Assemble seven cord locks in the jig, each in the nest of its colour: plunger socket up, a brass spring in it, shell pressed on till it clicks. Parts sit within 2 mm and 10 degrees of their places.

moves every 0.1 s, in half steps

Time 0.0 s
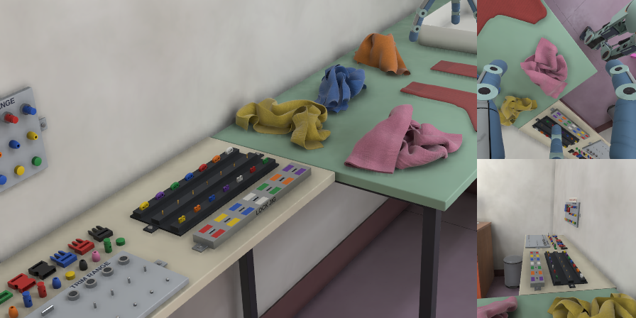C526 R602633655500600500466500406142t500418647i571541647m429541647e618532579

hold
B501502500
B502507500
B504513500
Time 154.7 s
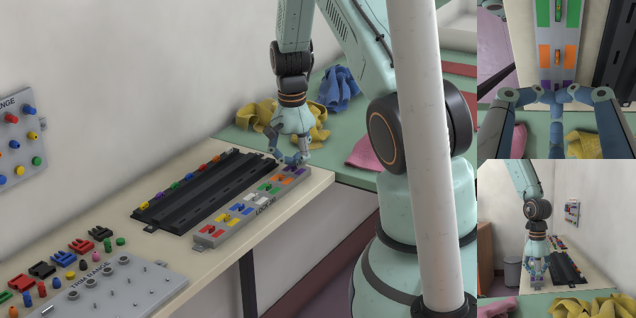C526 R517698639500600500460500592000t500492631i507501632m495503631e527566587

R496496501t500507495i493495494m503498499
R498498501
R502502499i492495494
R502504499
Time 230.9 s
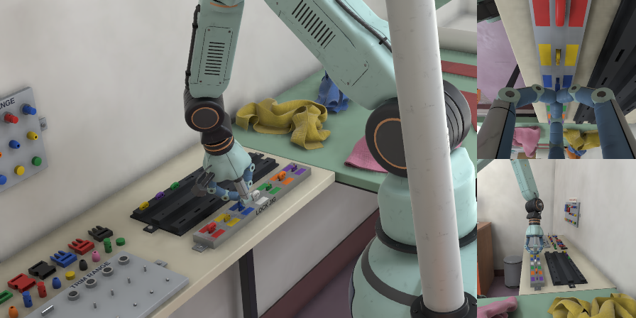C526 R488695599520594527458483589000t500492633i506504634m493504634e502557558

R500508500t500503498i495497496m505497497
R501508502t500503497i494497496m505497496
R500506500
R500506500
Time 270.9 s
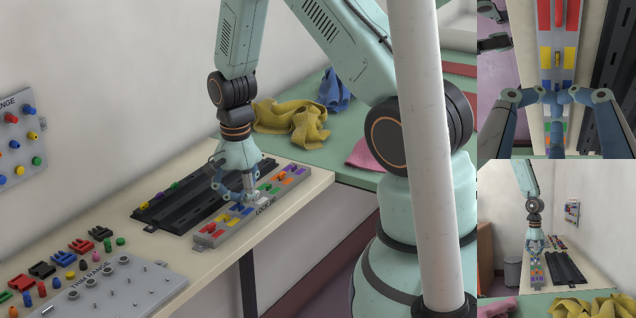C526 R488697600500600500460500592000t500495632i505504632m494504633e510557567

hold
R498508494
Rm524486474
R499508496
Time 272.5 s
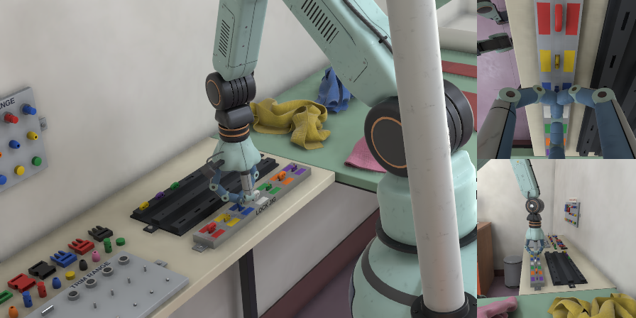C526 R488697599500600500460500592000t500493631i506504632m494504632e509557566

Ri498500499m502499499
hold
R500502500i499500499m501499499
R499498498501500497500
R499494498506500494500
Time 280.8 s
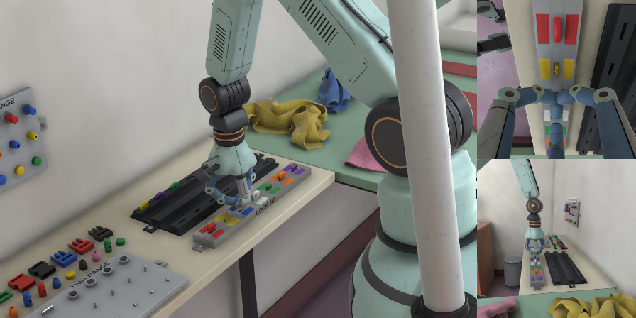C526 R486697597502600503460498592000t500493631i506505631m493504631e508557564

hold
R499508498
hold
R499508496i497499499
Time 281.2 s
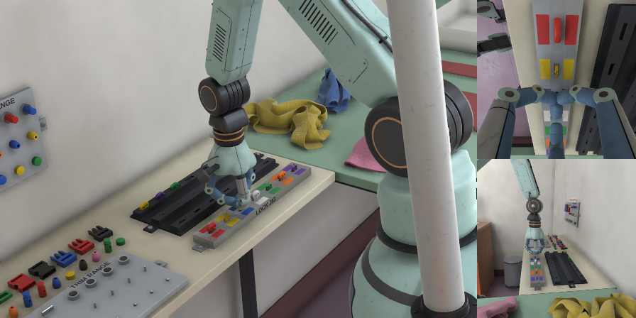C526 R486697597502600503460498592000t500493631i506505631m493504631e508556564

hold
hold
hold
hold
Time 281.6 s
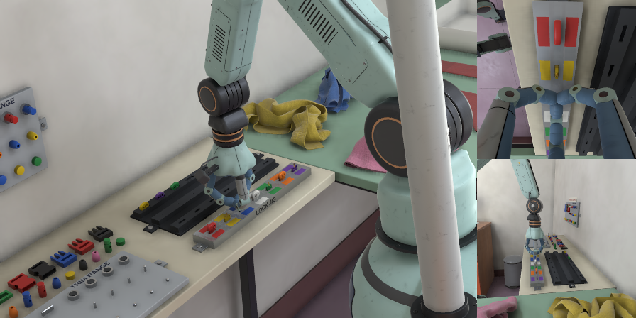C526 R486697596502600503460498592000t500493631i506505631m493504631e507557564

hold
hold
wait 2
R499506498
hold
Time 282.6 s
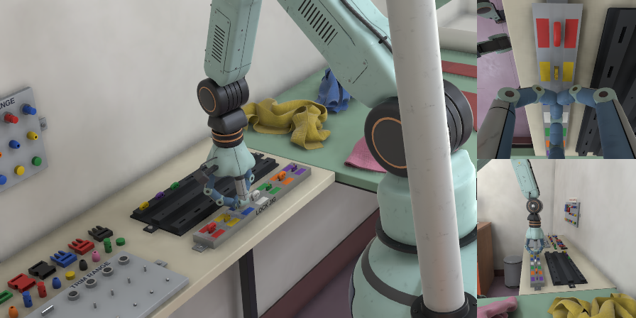C526 R485697596502600503461498592000t500493631i506505631m493504631e507557564

hold
hold
hold
hold
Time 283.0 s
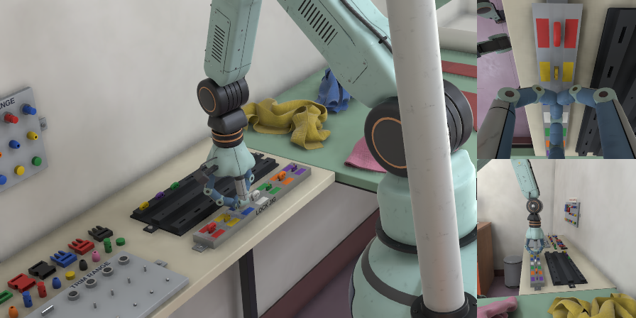C526 R485697596502600503460498592000t500493631i506505631m493504631e507557564

hold
hold
hold
hold
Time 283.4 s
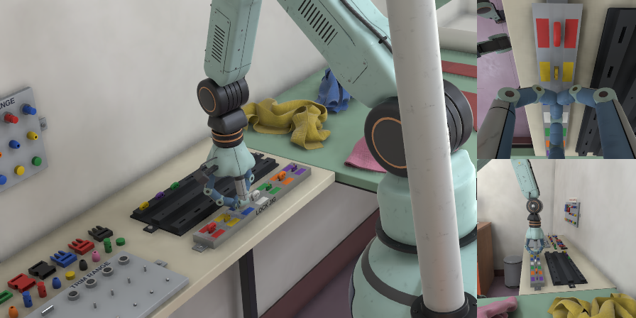C526 R485697596502600503460498592000t500493631i506505631m493504631e507557564

hold
R502498499
R502490499t500498501i499500500m500501500
R503484503t500493501i504503500m495503500
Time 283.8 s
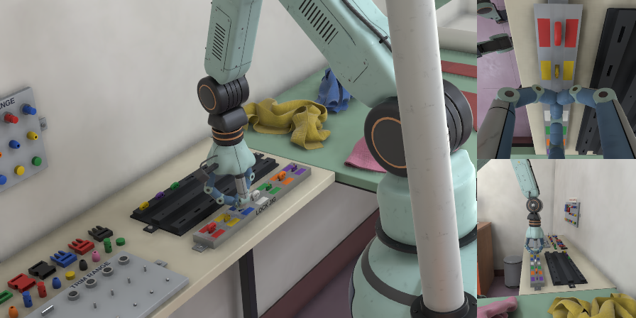C526 R486696596502600503460498592001t500492632i506505632m492504632e508556563

R504484507499500503500t500490501i508505501m492505501
R507490510497500503500t500491501i508505501m492505501
R511498513t500495500i506503501
R511500513498500501500t500499500m498501500
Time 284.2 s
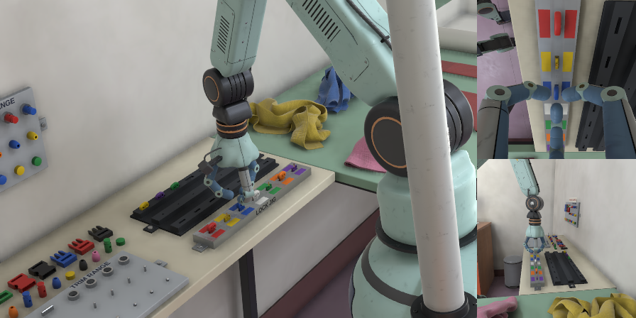C526 R487694599500600501460499592019t500482633i514510633m484509633e510555564

R510500512498500501500i501500500
Ri500499500m501499500
Rt500501500
hold
hold
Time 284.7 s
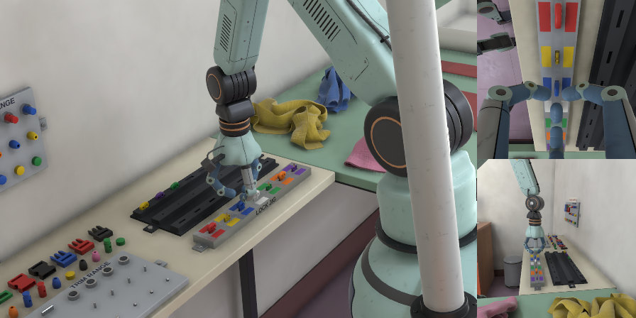C526 R488694600500600500460500592018t500483633i514509633m485509633e511555565

R500502500t500505500i496497500m505497500
hold
R500504500t500505500i496497500m505497500
R500504500t500505500i495497500m505497500
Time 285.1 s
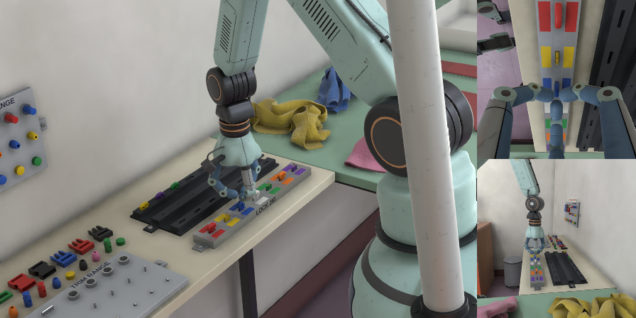C526 R488695600500600500460500592008t500488633i511506633m490506633e511555565

R500504500t500504500m505497500
R500504500t500505500i495497500m505497500
R500506500t500505500i495497500m505497499
R500506500t500503498i496498497m504498496
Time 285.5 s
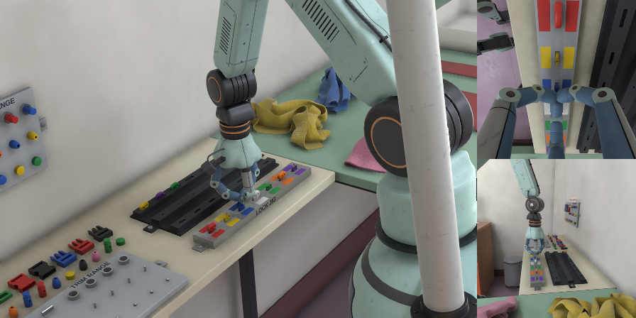C526 R488696600500600500460500592000t500493634i507504634m493504634e510556566

R500506500t500503498i496497497m505497496
R500506500t500503497i495497496
R500508500t500503498
R500510500
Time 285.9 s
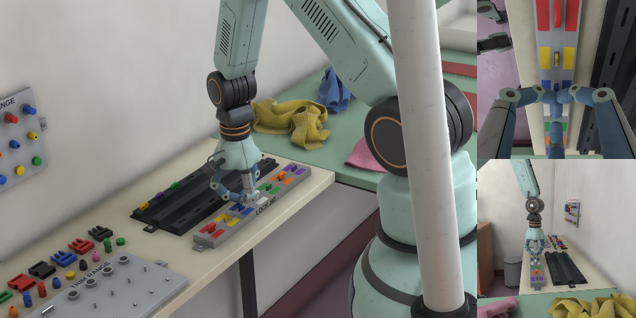C526 R488696600500600501460499592000t500493632i507504633m493503633e510556566

R499514498
R501518497t500503499
R501520497t500510494i487493490m514493490
R501520497t500516489i479488481m522488481
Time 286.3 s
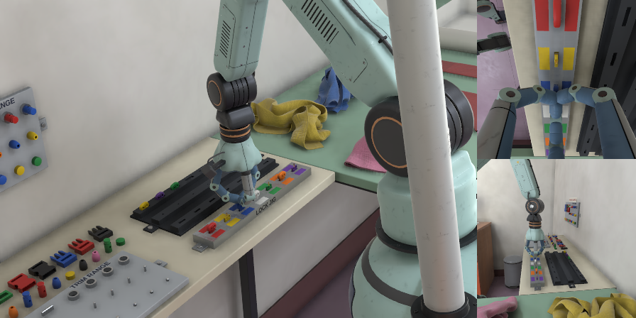C526 R488697600500600501460499592000t500494631i506504632m494503632e509557567

R501520497t500519485i475486475m526486475
hold
R501510497
R501504497
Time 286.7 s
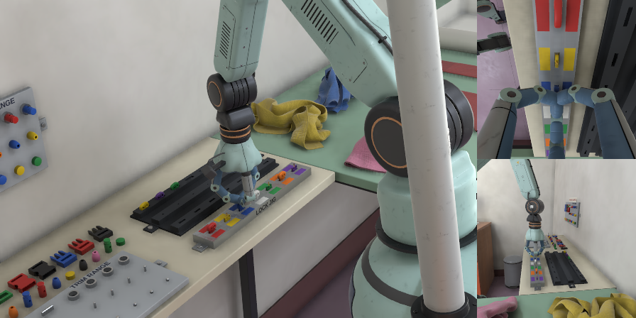C526 R488698600500600501460499592000t500495631i505504632m495503632e509557567

R500498500
R500494500
hold
hold
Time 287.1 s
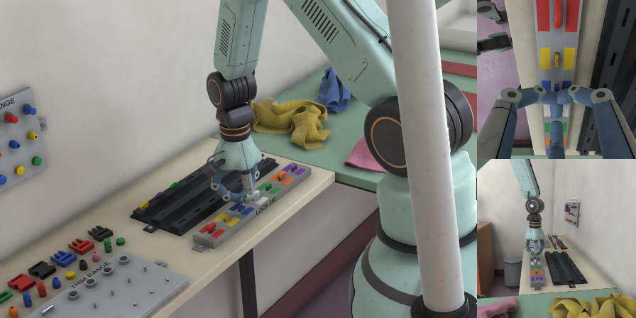C526 R488697600500600500460500592000t500495632i505503632m495503632e510557566

Rm524486474
hold
R500498500m524486475
R500496500t500511490i484491483m517490483
R500496500t500497497i498499494m502499494
R498494501t500487501i510506500m490507500
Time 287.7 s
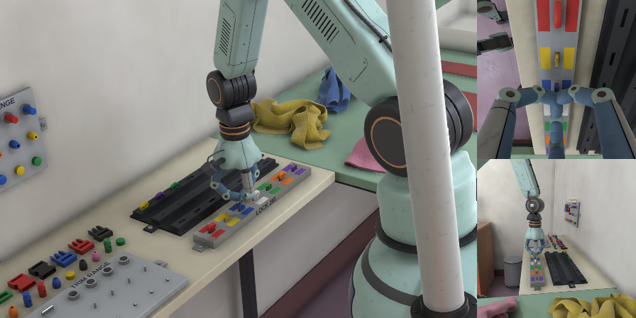C526 R488696600500600500460500592000t500493630i506504631m494503631e510556566

R495492504503498497500t500486502i511507501m489508501
R482492516505498496500
R467496527507498496500t500496500
R450498543507498496500m498501501
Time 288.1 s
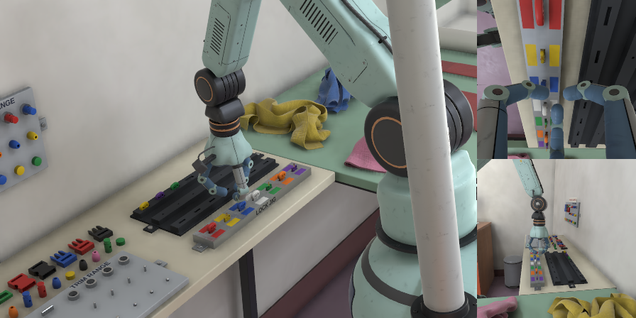C526 R483695604503600504459497591023t500480633i516510633m484511633e508557565

R436500556508500493500t500501500
R428500564508500493500m500499500
R425502568509498495500i500499500
R425502568507498496500t500501500i499499500m501498500
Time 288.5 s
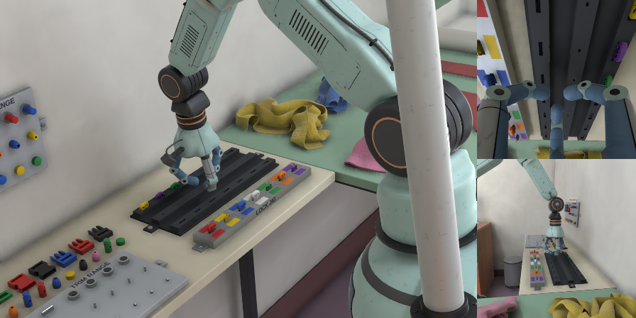C526 R467695619508599510458494591022t500481633i517510633m484510633e502566569

R427504563507498496500m501499500
R441510552510498497500
R454518540510498497500
R470520524507498496500
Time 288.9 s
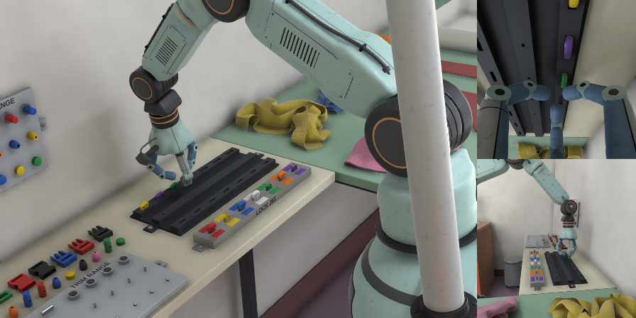C526 R455698629511598515457491590020t500482633i516509633m484509633e495578572

R487522512506500498500
R497520505
R498514501
R500510500
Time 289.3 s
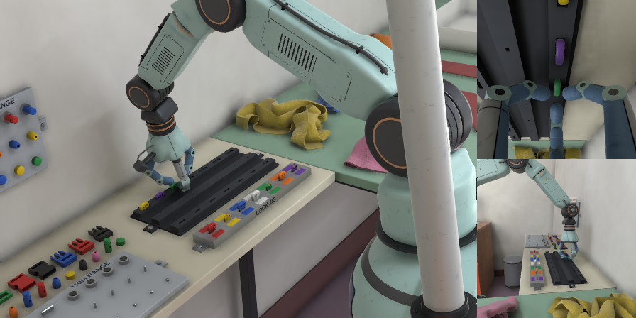C526 R454701630512598517457490590020t500482633i516509633m485509633e493582573

R500506500
hold
hold
Rt500505500i496497500m504497500
hold
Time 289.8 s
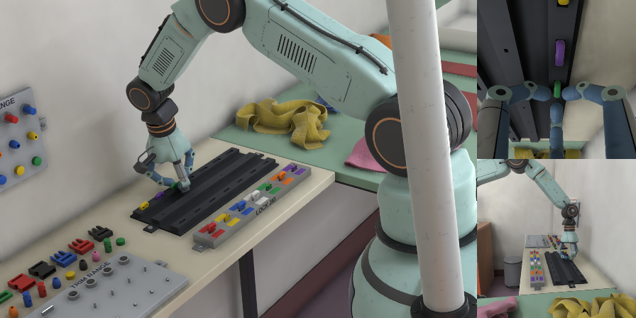C526 R454702630511598517457489590016t500484633i514508633m486508633e493583573

Ri496497500m505497500
Rt500504500i496498500m505497500
Rt500504500i495498500m505497500
Rt500502500i499500500m505497500
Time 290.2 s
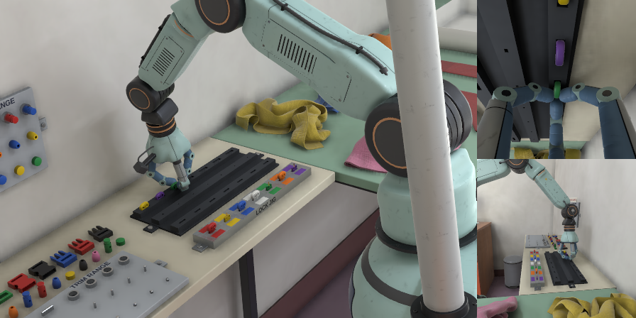C526 R454702630511598517457489590006t500488633i510507633m492505633e493583573

Rt500499500m505497500
Rt500502499i498498498m501499499
hold
Rm500501499
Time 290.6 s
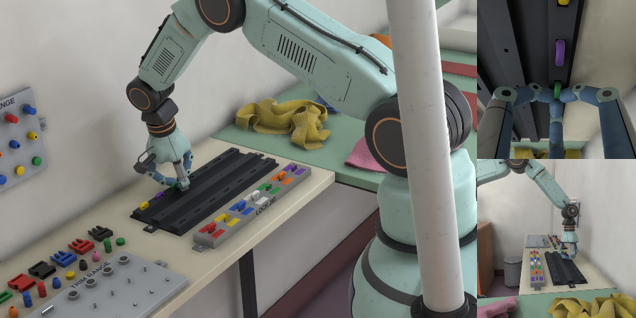C526 R454702630511598517457489590005t500489633i510507633m494503632e493583573

hold
hold
R500492500
R500480500
R502472499
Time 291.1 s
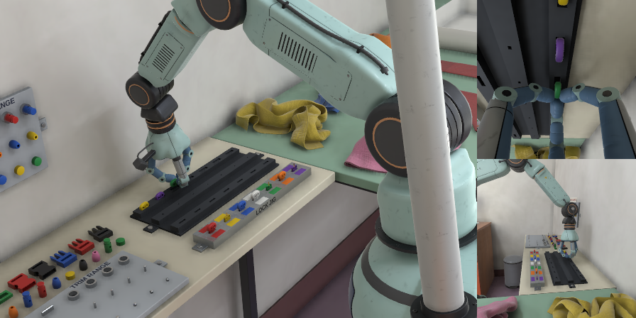C526 R454699630511598517457489589004t500489633i510507633m494504632e493581573

R508470500
R522476497
R538484494499500498500
R558492490
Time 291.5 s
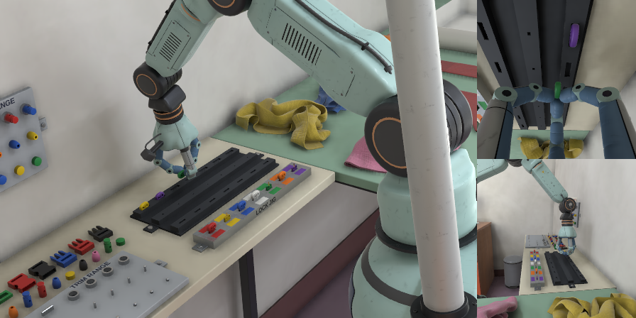C526 R460694629512598517457489589004t500489633i510507633m494504632e496575572

R576498487
R588500485
R595500483
R597500482
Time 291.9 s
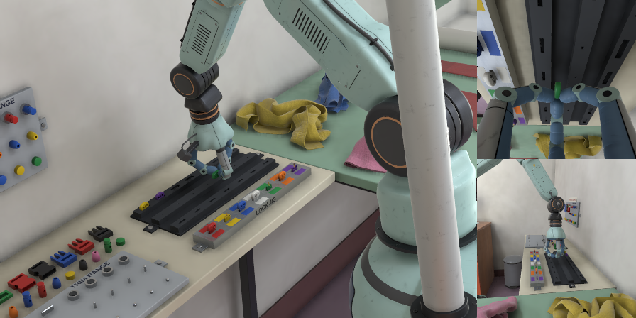C526 R480694626511598517457489589004t500489633i510507633m494504632e504566571

R596500485
R591502484
R583502484
R565504488
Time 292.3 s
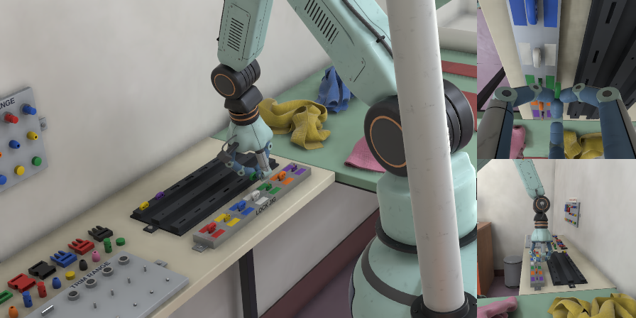C526 R499694622511598517457489590004t500489633i510507633m494504632e512559572

R546506494
R526506496
R510504499
R504502499
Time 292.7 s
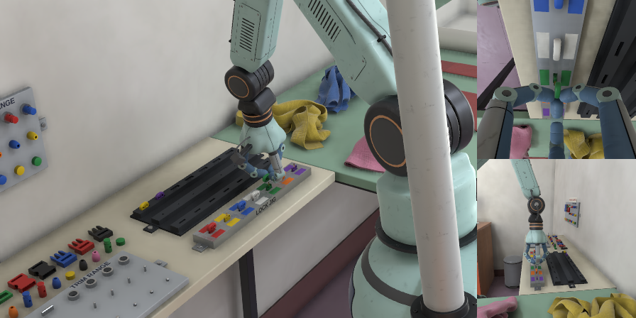C526 R504695622512598517457490590004t500489633i510507633m494504632e515558573

hold
hold
R502500499500496500500
R504502499500494500500
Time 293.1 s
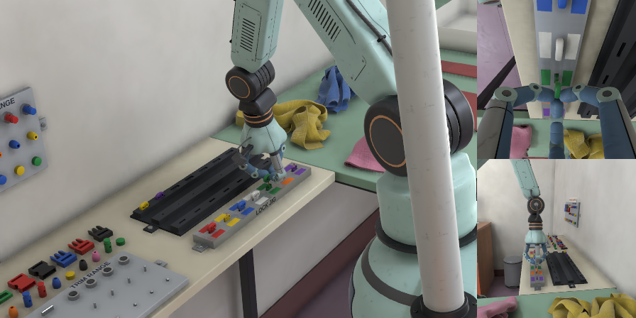C526 R504696622512598517455490589004t500489633i510507633m494504632e515558573

R502504499500496500500
R500506500
R500506500
R500508500
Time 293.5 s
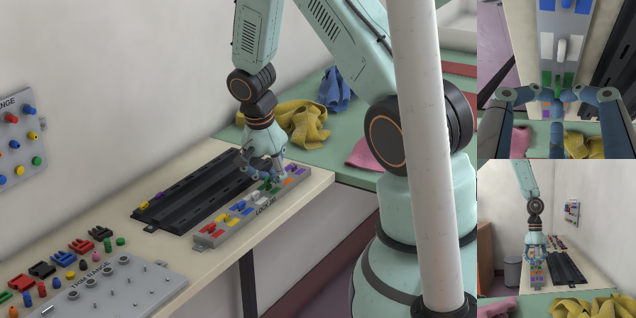C526 R504697622511598517454490588004t500489633i510507633m494504632e515559573

R500506500
R500504500
hold
hold
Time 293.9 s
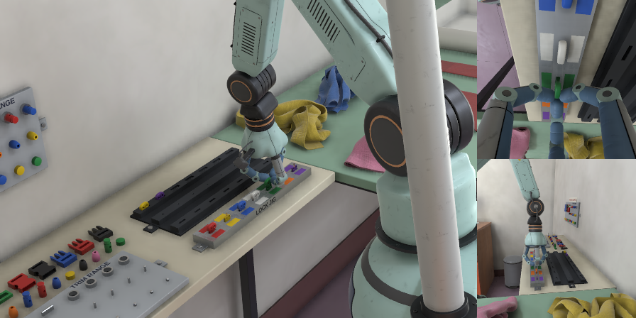C526 R504698622511598517454490588004t500489633i510507633m494504632e514559574

hold
hold
Ri499498500
Rt500500499i499500500
Rt500498500i502501500m498501500
